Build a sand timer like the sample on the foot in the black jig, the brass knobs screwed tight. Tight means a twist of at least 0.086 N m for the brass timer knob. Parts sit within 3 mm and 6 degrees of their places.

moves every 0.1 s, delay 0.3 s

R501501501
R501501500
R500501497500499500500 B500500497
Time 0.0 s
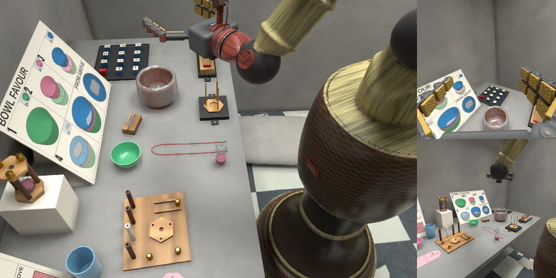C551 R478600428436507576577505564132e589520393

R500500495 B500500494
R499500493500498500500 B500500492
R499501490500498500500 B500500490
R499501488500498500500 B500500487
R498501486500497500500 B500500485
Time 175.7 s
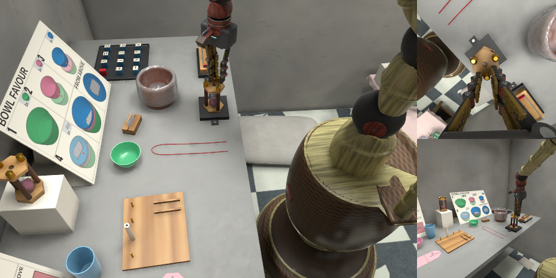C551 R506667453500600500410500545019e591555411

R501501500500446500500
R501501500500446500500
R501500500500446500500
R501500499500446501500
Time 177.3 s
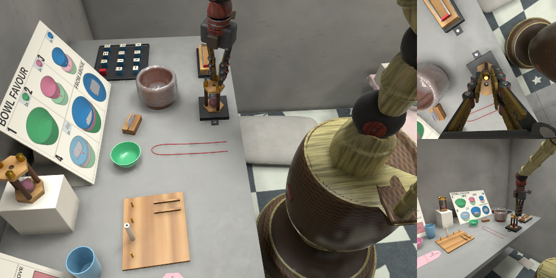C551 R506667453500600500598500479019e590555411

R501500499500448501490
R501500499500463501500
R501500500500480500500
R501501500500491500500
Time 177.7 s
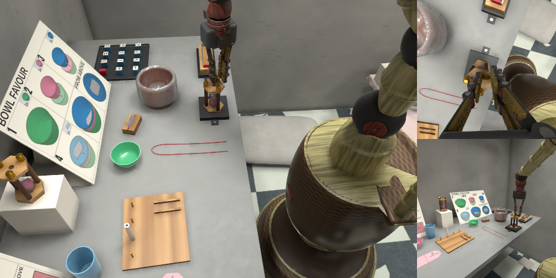C551 R506667453500600500582500557019e591555411

hold
hold
hold
R501501500500500500495
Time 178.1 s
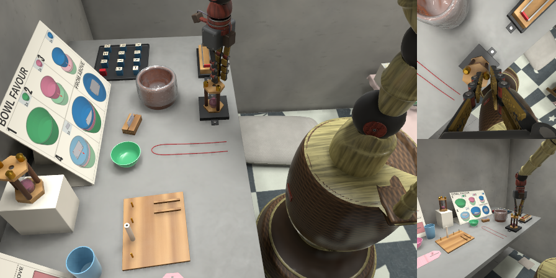C551 R506667453500600500562500578014e591555411

hold
hold
R501501500500523500500
R501501500500546500500
R501501500500554500500
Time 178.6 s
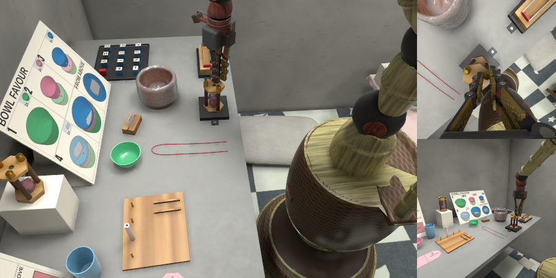C551 R506667453500600500562500578013e591555411

R501501500500554499500
R501501500500554499500
R501501500500554500500
R502501500500554500500
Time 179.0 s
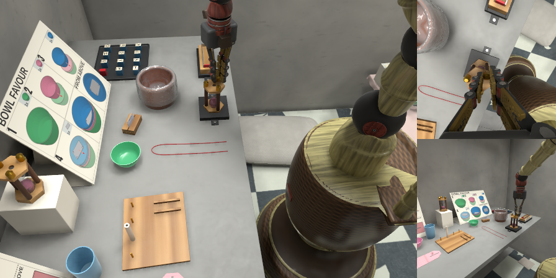C551 R506667453499600500597501524013e591555411

R502501499500554500500
R501501499500554499500
R501501499500554499500
R501501500499554499500
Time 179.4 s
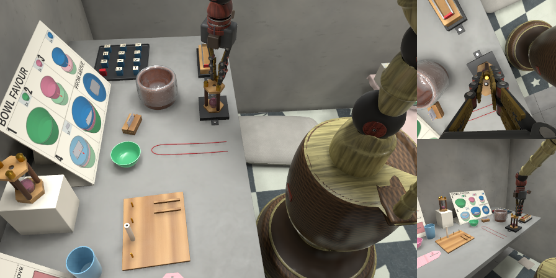C551 R506667453499600500584501446013e591555411

R502501500499554500500
R502501499500555500500
R502501499500555500500
R501501499500554500500
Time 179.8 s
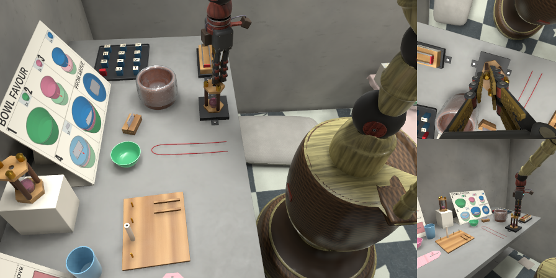C551 R506667453500600500527500404013e591555411

R501501499500554500500
R501501499500554500500
R501501499499554500500
R501501499500554500500
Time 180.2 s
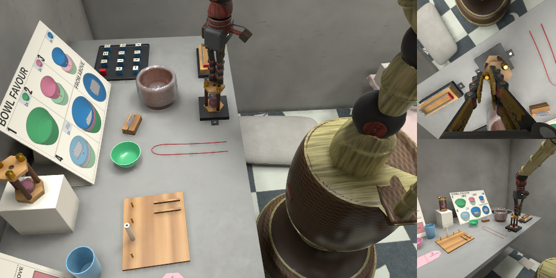C551 R506667453500600500439500421013e591555411

R501501499500554500500
R501501499500554500500
R501501500500554500500
R501501500500554500500
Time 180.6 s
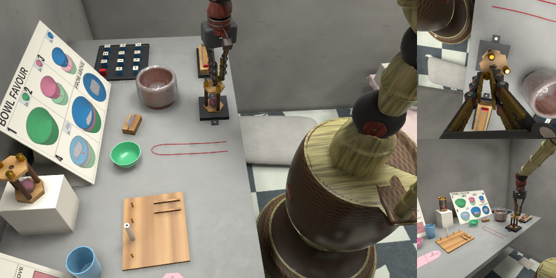C551 R506667453500600500402500480013e591555411

R501501499500554500500
R501501499501554500500
R501501499501554500500
R501501500500555500500
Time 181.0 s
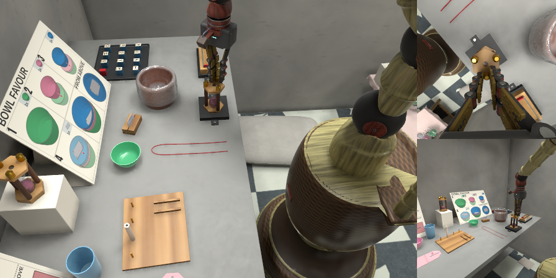C551 R506667453500600500425501567013e590555411

R501501500500552500510
R501501500500537500506
R501501499501516500500
R501501499501486500500
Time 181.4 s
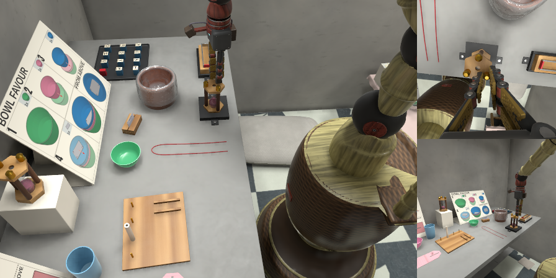C551 R506667453500600500498500600013e590555411

R501501500500459500500
R501500500500448500500
R501500500500446501500
R501500499500446501500
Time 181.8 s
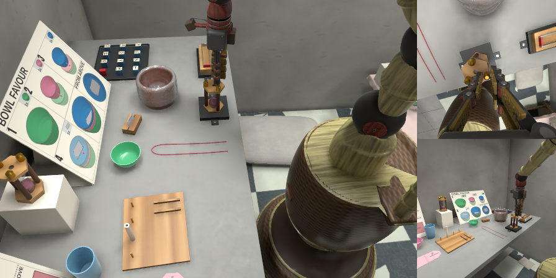C551 R506667453500600500503500600019e590555411

R501501500500446500500
R501501500500446500500
R501500500500446500500
R501500500500446500500
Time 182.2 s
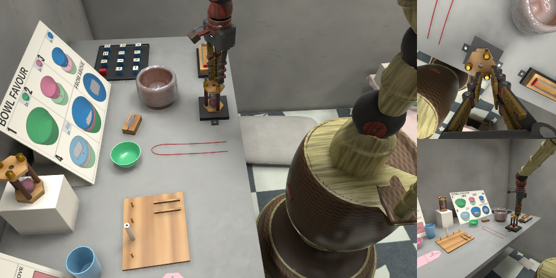C551 R506667453500600500429500570019e591555411

R501500500500446500500
R501501500500446500500
R501501500500446500500
R501501500500446500500
